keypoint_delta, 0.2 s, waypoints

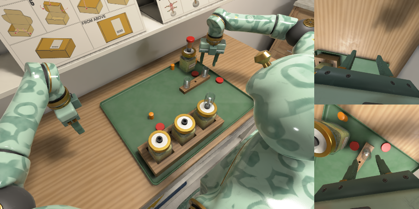R 233 544 681, -1 100 0, 99 1 -16, 52. L -295 482 300, -1 100 -1, -59 0 81, 60. Base. Camera 662, -3 79 61, 100 4 0

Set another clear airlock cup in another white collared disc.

R500517500 L500500500
